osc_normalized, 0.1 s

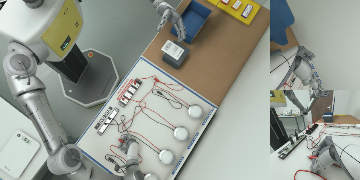R 546 -341 3, -61 4 -79, 7 100 0, 0, tips 18 38 122, 19 61 123, 7 47 77, -11 44 69. L 546 188 329, 30 -95 9, -90 -25 35, 104, tips 9 10 133, 25 -112 135, 6 -113 135, -11 -113 131. Base. Camera 568 -260 1093, -7 19 -98, 90 43 2

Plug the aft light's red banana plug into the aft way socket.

[-0.001, 0.004, 0.033, 0.018, -0.021, 0.014, 1.00, 0.002, -0.006, 0.002, -0.001, 0.008, 0.004, 0.000, 0.000, -0.008, 0.000, 0.000, -0.006, 0.003, -0.002, -0.001, 0.000, 0.000, 0.000, -1.00, 0.000, 0.000, 0.000, 0.000, 0.000, 0.000, 0.000, 0.000, 0.000, 0.000, 0.000, 0.000, 0.000, 0.000, 0.000]
